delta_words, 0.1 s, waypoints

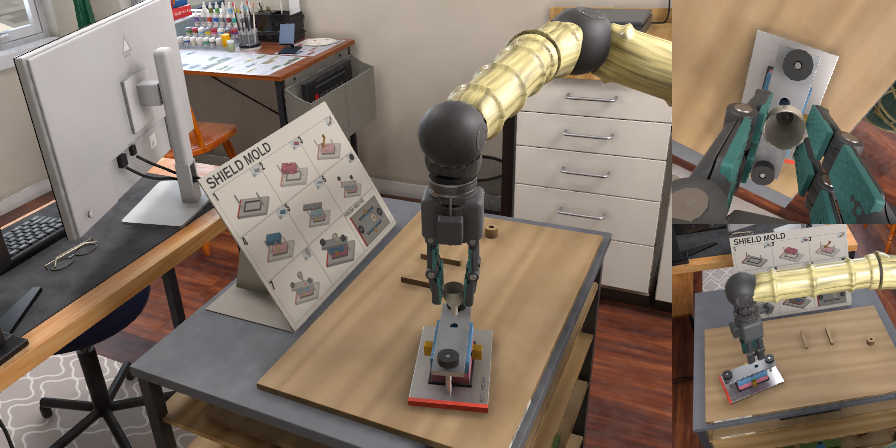R 122 550 852, 0 100 0, 97 0 -23, 32. Camera 698, -4 46 89, 100 9 0

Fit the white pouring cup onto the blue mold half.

R down 13 tipaway 0 close 2
